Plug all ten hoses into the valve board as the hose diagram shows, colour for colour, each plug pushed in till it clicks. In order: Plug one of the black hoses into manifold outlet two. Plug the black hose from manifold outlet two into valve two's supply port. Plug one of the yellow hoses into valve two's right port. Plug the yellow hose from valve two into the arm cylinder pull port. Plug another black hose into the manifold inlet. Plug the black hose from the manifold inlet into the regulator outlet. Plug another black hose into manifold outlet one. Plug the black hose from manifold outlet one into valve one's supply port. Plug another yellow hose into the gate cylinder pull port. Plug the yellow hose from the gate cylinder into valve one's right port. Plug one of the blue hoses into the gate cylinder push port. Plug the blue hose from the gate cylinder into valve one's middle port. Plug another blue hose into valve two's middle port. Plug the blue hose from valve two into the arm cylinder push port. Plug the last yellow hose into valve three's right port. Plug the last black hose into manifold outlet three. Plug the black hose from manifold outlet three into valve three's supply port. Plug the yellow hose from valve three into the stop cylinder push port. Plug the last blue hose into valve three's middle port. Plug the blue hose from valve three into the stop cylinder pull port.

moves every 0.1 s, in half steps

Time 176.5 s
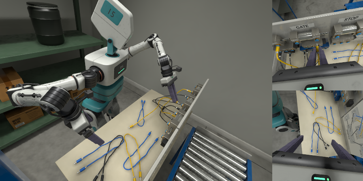C536 R469632337533591524559500419128e388602355 L581625400545582465438501422012e543561498

hold
hold
hold
hold
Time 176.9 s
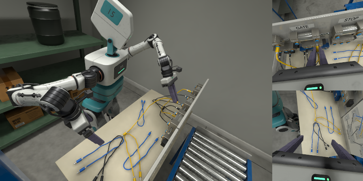C536 R469631337533591524559500419128e388602355 L582625399546582464438501422012e543561498

L498498499
L498496499
hold
hold
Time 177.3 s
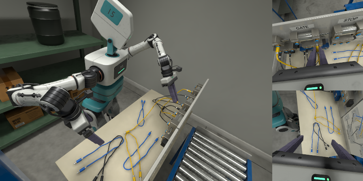C536 R469631337533591524559500419128e388602355 L581625399546582464438500422012e543561498

hold
hold
hold
hold
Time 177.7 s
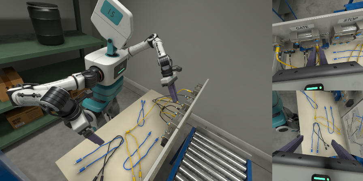C536 R469631337533591524559500419128e388602355 L581625399546582464438500422012e543561498

L506502496
L511504491
L509504492
L508500494
